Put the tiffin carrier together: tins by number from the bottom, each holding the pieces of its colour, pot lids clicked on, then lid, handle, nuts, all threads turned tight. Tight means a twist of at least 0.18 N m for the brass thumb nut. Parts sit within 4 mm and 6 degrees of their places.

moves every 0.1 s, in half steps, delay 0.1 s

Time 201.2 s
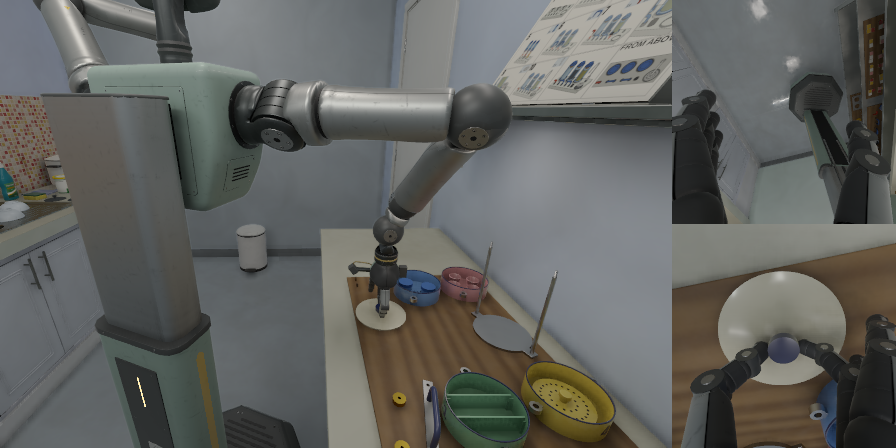C520 R532628429500600503503497600026t500477644i523585642m500521646r477578645e553502377 L364515546501600500594500466126t500576645i523426647m500426647r477426647e317437485

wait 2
Rt500506498m500490497
R498496499t500499500m500499500
Rm500501500
hold
Rt500499500m500501500
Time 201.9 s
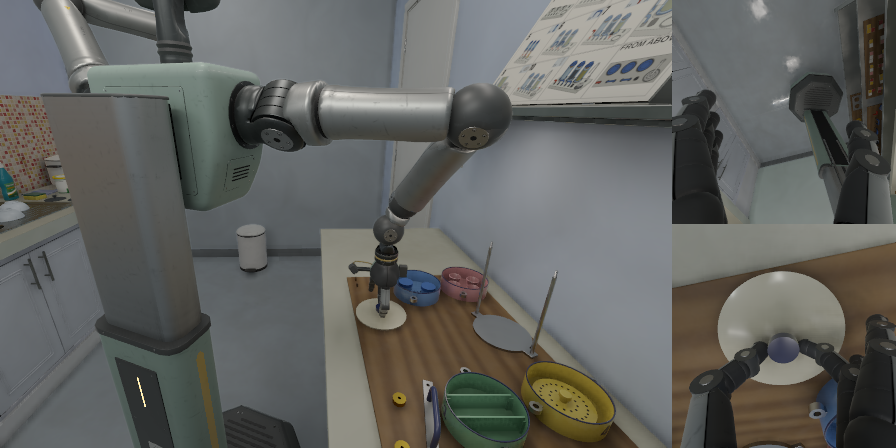C520 R532627429500600504503496600029t500475644i523585642m500522646r477578645e553501377 L364515546501600500594500466126t500576645i523426647m500426647r477426647e317437485

R498496499
R498486499t500495500i500501499m500505500r500502499
R499476497t500494500i500509494m500506500r500513493
R499474497i500510493r500515491
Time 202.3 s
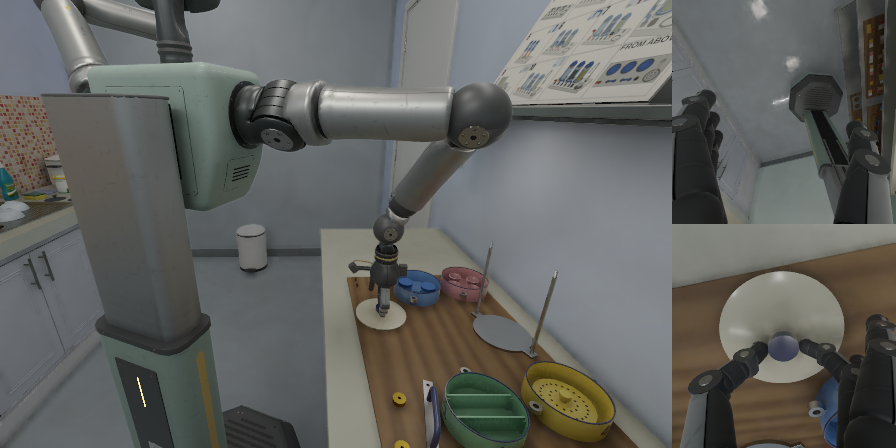C520 R532626429500600504503496600034t500473644i523585642m500525647r477579645e552500376 L364515546501600500594500466126t500576645i523426647m500426647r477426647e317437485

R496476498i500511492r500515491
R498484499i500509493r500512491
Ri500508493m500501500r500510492
Ri500506495r500505496
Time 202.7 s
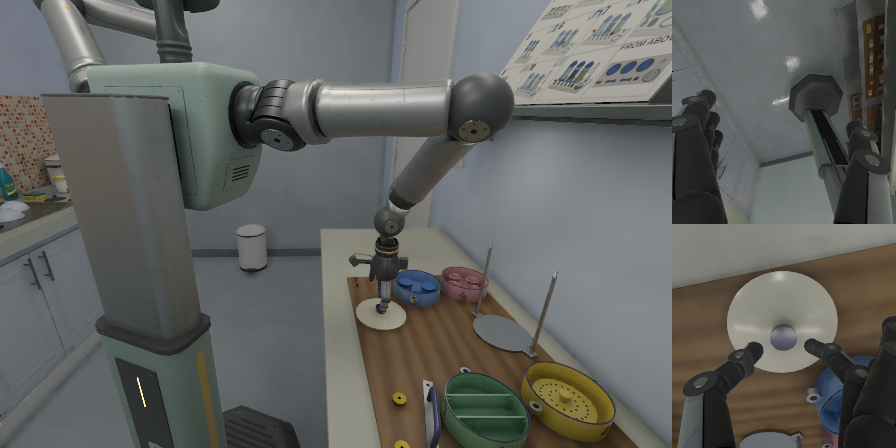C520 R532622429500600504503496600042t500469644i523598633m500529647r477597634e551498374 L363515546501600500594499466126t500576645i523426647m500426647r477426647e317437485

Rr500505495
Rt500500501r500503497
Rt500493503i500496503m500507502r500498502
Rt500479505i500487510m500521504r500489509
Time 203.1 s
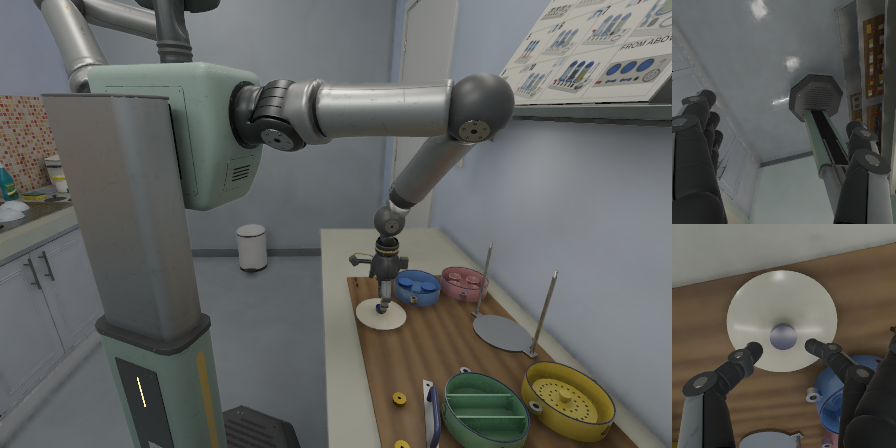C520 R532622429500600503503497600043t500469645i523602629m500529647r477601631e551498374 L364515546501600500594500466126t500576645i523426647m500426647r477426647e317437485

Rt500465502i500478514m500531502r500479513
Rt500466499i500476514m500537498r500480512
Rt500471496r500484508
Rt500483496r500491504
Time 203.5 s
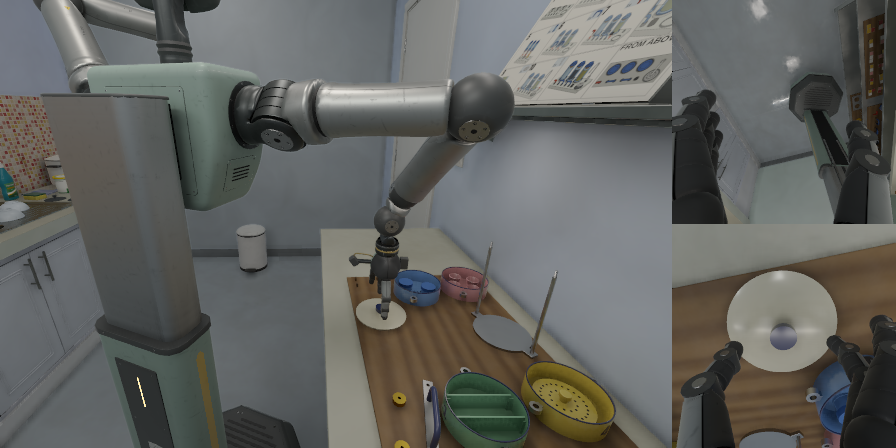C520 R532622429500600503503497600110t500437648i523580644m500564649r477581644e551498374 L364515546501600500594500466126t500576645i523426647m500426647r477426647e317437485

hold
Rm500502499
R501496498t500500499i500497500m500499499r500497500
R514482494t500504499i500494500m500496499r500494500
